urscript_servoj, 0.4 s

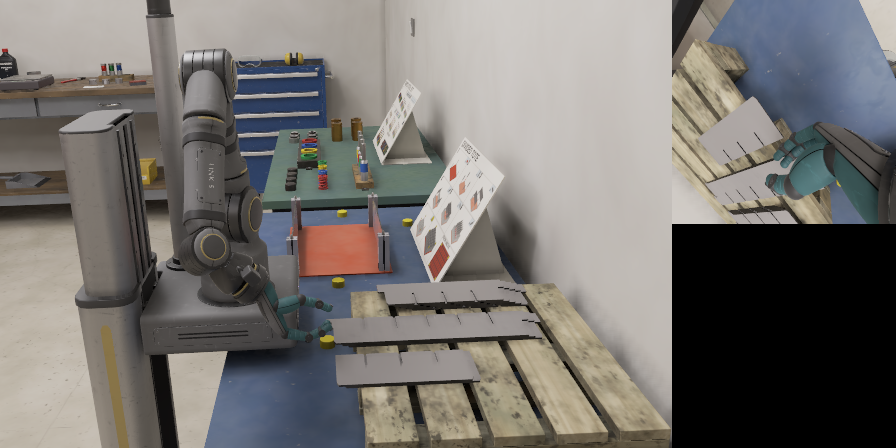R joints 108 5 17 140 -125 -60 -140, 227 -249 951, 98 14 -10, -9 -3 -100, 18, tips 13 24 104, 20 54 105, 5 55 105. Torso joints 531. Base. Camera 220 -1253 1444, 3 95 -32, 100 -4 -3
servoj([1.8929, 0.0858, 0.2903, 2.4506, -2.1829, -1.0476, -2.4454])
rq_move(199)
set_thumb([0.013, 0.024, 0.104])
set_index([0.020, 0.054, 0.105])
set_middle([0.005, 0.055, 0.105])
set_torso([0.531])
set_base([0.000, 0.000, 0.0000])

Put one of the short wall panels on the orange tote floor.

servoj([1.9419, 0.1820, 0.2405, 2.4442, -2.0524, -1.0413, -2.5192])
set_middle([0.005, 0.054, 0.105])
